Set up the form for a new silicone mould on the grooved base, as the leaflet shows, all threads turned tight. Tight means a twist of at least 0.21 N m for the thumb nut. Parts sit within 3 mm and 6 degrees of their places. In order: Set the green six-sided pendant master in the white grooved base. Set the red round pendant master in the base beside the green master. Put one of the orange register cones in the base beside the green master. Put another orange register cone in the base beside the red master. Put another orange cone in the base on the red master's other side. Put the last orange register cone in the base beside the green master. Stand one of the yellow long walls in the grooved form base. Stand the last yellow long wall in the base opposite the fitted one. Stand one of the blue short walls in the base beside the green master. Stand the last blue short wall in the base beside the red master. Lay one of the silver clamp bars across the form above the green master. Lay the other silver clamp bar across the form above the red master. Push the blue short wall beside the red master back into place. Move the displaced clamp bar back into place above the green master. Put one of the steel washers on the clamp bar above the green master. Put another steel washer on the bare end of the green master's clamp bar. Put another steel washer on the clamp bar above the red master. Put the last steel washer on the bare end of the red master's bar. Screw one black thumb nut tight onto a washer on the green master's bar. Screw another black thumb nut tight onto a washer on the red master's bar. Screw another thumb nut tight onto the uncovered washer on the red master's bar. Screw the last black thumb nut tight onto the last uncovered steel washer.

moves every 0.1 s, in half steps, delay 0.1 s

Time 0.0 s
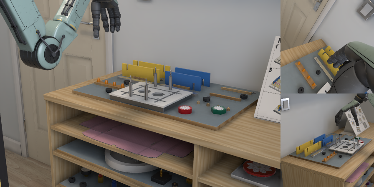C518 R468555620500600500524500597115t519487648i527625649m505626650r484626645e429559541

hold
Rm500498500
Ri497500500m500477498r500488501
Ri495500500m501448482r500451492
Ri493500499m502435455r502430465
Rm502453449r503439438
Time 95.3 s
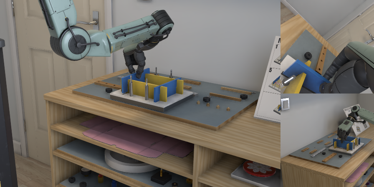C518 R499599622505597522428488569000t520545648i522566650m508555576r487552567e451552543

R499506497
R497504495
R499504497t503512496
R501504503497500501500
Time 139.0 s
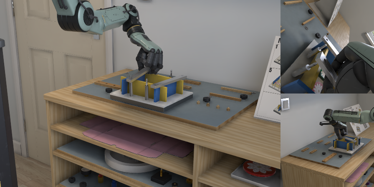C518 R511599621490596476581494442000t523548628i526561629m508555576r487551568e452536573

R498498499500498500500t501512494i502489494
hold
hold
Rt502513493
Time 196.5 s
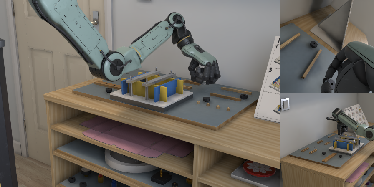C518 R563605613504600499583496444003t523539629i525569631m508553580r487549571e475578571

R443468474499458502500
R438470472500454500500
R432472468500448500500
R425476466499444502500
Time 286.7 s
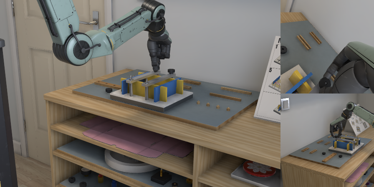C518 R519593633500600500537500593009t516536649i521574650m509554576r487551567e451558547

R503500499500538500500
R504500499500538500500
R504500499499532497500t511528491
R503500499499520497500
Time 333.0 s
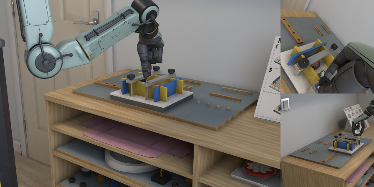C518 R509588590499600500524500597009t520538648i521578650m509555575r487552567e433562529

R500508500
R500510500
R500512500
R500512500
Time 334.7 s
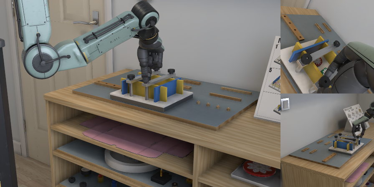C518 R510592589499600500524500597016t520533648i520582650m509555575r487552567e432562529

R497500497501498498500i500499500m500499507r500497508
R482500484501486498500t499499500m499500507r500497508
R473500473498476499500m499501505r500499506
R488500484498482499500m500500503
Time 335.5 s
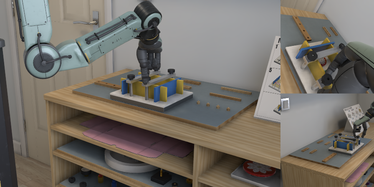C518 R509592587501600500511500599020t519531648i520588651m508554586r487549578e433562529

R525500487500498500500i501487498
R514500523500486500500i502486498
R500500559499474502500i501489498m500500501
R490500545500482500500
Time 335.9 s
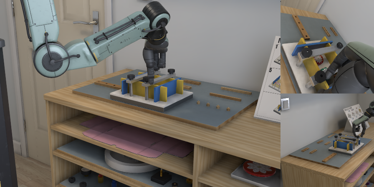C518 R513592592500600500501500600013t519531649i521574649m508553588r487549578e442561532

R484500510500494500500i499505501m500500501r500500501
R477500493i499507502
R470500495t504504500i499507502
R468500507t506505500
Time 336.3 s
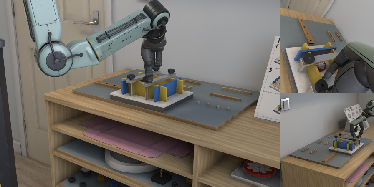C518 R509592592500600500498500600020t515527649i520579650m508553589r487549579e439562532

R474500509500498500500t507507500
R489502476500486500500t506510499
R506502441500476500500t504510498
R516500457500484500500t500503499
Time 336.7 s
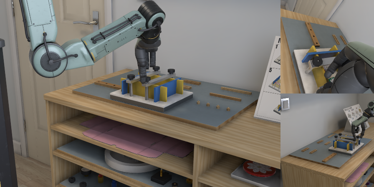C518 R506592587501600500488500599014t522534648i520581651m508553589r487549579e438562531

R519498493t498498500
R525500506i499495499
R530500503500500500500i500493498
R534500492t499498500i500492498
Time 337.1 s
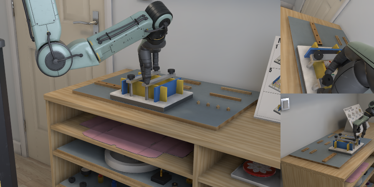C518 R510592587501600500484500599018t520532648i520587651m508553589r487549579e443561532

R530500491500500500500i500491498
R509498526500488500500i500489498
R485500560498478499500i501491498
R479500541498484499500i500498499
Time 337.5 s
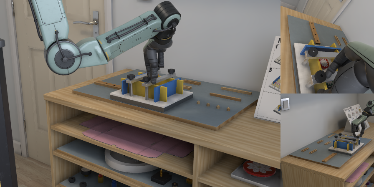C518 R512592593500600500476501597015t520531648i521577649m508553589r487549579e448560535

R482500503500494500500i499503501m500500501
R480500485t501504500i499504501
R473500487t503505500
R468500496t506505500
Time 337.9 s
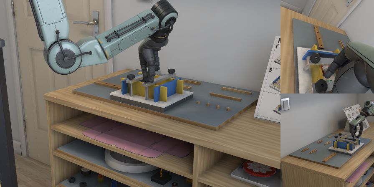C518 R508592592501600499473501596021t515526649i520580650m508553590r487549579e445561534

R472500502t506507500
R492502472t506510499i500501500
R516500444t503510499
R522500463t500503499
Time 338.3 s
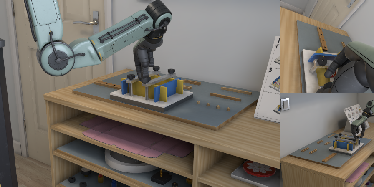C518 R506592588501600499473501596015t521533649i520581650m508553590r487549579e442561533

R520500498t498498500
R526500510i500495500
R533502508t498497500i499494499
R534502498i499492499
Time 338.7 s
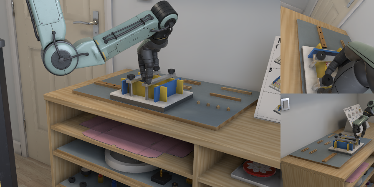C518 R511592588500600500472500596019t520532649i520587651m508553590r487549579e447560533

R529500495i500490499
R507500525i501490499
R483500555i501490498
R475500538i500498499
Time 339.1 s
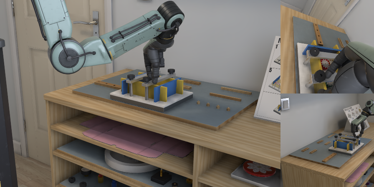C518 R513592593500600499473501596015t519531648i521577650m508553590r487549579e449560535

R480500502i499503500
R479500487t502503500i499505501
R474500488t505503500
R470500497t506505500
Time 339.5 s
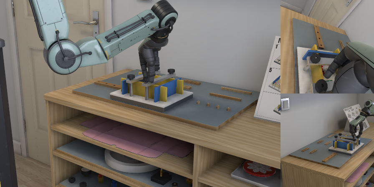C518 R509592592501600499473501596021t515527649i520580650m508553590r487549579e445561534

R470500501t507506500
R489502474t506509499
R515500446t504509499
R522500463t500502500
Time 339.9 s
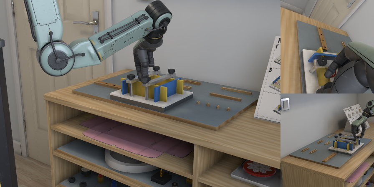C518 R506592587501600500473500596015t522533648i520581650m508553590r487549579e442561532

R522500496t498498500
R526502510t497497500i500495499
R532502510i500492499
R534502498i500491499
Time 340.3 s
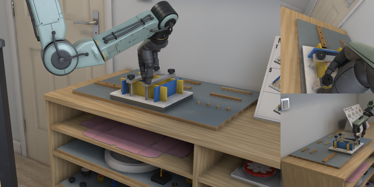C518 R511592588500600500473500596019t520531649i520587651m508553590r487549579e447560533

R529500495i500490498
R504500527i501489498
R482500557i501490498
R478500537i500498500
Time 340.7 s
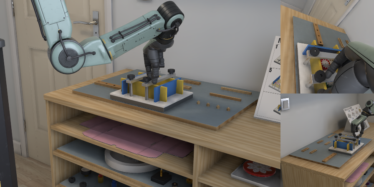C518 R513592593500600499473501596014t520531648i521577649m508553590r487549579e449560535

R481500500i500503501
R479500487i499505501
R472500489t504503500
R467500498t505504500
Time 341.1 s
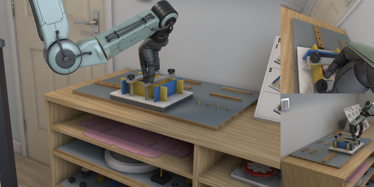C518 R508592592501600499473501596021t515527649i520580650m508553590r487549579e445561534

R470500501t506506500
R492502472t506509499
R517500447t504509499
R522500463t500503499
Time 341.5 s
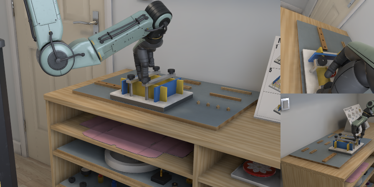C518 R506592587501600500473500596015t522533649i520582650m508553590r487549579e442561532

R520500498t498499500
R525500512t497497500i500494499
R532502510i500492499
R535502496
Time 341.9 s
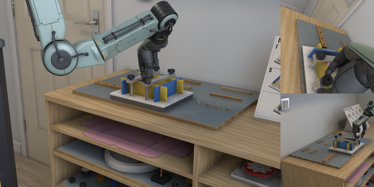C518 R511592588500600500473500596019t520532648i520587651m508553590r487549579e446560533

R528500490i500490498
R496500507i501489498
R467500525i501489498
R467500519
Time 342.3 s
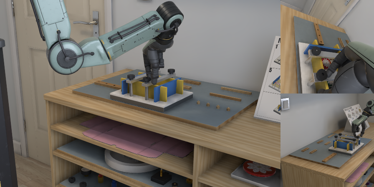C518 R511592589500600500474500596016t519531648i520580650m508553590r487549579e447560534

Ri500494499
R497500501
Ri500499500
R499500496
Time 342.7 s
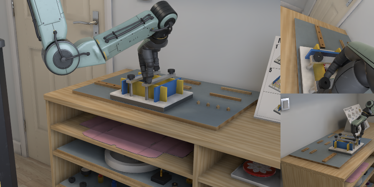C518 R509592590500600500473501596014t519531648i521577649m508553590r487549579e446561534

R491500476i499501500
R487500460i499501500
R495502475
R511502499
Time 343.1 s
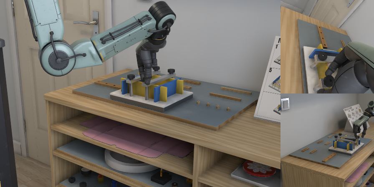C518 R507592586501600500473500596020t519531648i519587651m508553590r487549579e443561532

R523502507i501490498
R532502506i501489498
R532502498i501488498
R529500495i501487498
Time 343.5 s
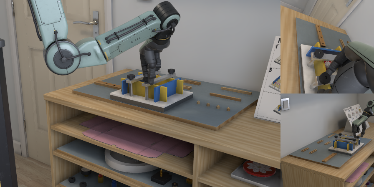C518 R513592588500600500473500596019t519531648i519586650m508553590r487549579e448560534

R505500525i501487498
R483500555i501489498
R476500536i500496499
R480500502i499505501
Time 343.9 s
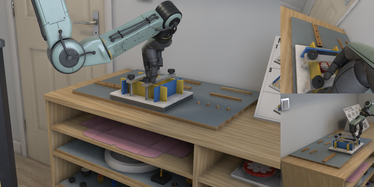C518 R512592594500600499473501596014t519530649i521573649m508553590r487549579e449560535

R479500487i499507501
R472500489t504503500i499507501
R469502499t505504500
R470502501t506506500
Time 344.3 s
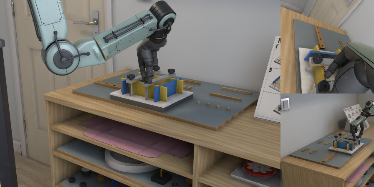C518 R507592592501600499473501596022t517525649i520580650m508553590r487549579e444561533

R491502474t506509499
R515500446t504509499
R522500463t500502499
R520500498t498498500
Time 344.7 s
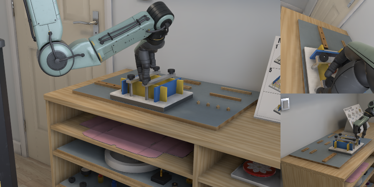C518 R507592585500600500473500596017t522534648i520587651m508553590r487549579e443561532

R525500512
R532500510i499492499
R534502498t499499500i500491499
R531502495i500490499
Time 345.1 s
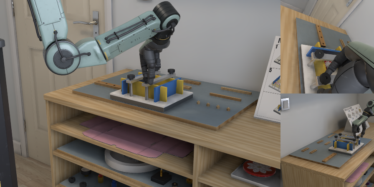C518 R512592588500600500473500596019t520532648i519587651m508553590r487549579e446561533

R504500527i501489498
R480500557i501490498
R477500539i500498499
R480500502i499504501
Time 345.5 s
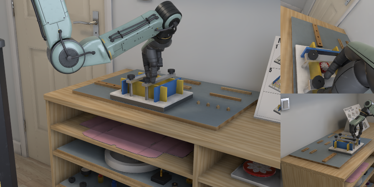C518 R512593594501600499473501596017t518529649i521576649m508553590r487549579e449560535

R479500487
R474500488t504504500
R469500499i500502500
R470500503t506506500
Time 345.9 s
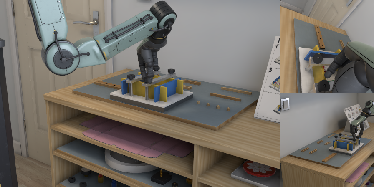C518 R507592592501600499473501596022t517526649i520580650m508553590r487549579e444561534

R489502474t506509499
R515502446t504509499
R522500463t500502499
R520500498t498498500
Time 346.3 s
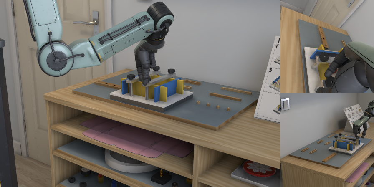C518 R507593586500600500473500596016t522534648i520585650m508553590r487549579e442561532

R525500512t497497500i499494499
R532500510i499492499
R534502498i499491499
R529500495i500490499
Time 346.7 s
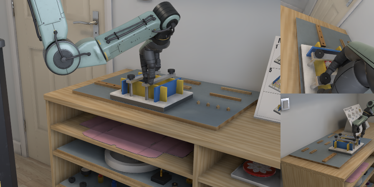C518 R513593587500600500473500596019t520531648i519587651m508553590r487549579e448560534

R505500525i501489499
R482500557i501490498
R477500539i500498499
R480500502i499504500
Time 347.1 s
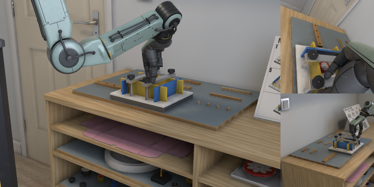C518 R511593594501600499473501596016t518529649i521576649m508553590r487549579e448560535

R479500487i499505501
R474500488t504503500
R469500499t506504500
R470500503t507506500i500501500
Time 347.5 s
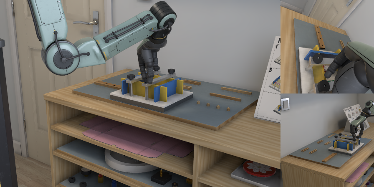C518 R507592592501600499473501596022t516525649i520580650m508553590r487549579e444561533

R489502474t506509499
R516500444t504509499
R523500461t500502500
R520500498t498498500
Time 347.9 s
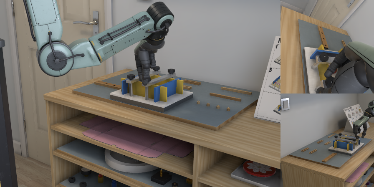C518 R507593585500600500473500596017t522534648i521587651m508553590r487549579e442561532

R525500512i499494499
R532502510t498498500i499492499
R534502498i500491499
R531500495i500490498
